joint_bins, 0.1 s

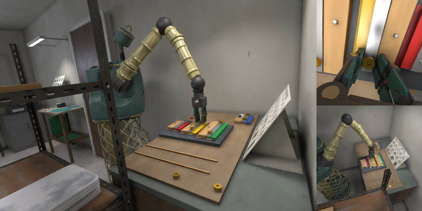R joints 135 -4 -22 115 39 -29 74, 646 -382 82, 0 0 -100, -84 55 0, 32. Torso joints 675. Camera 563 -1425 404, -17 97 -19, 98 15 -12

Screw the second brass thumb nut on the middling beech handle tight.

131 135 133 128 111 132 100 72 128
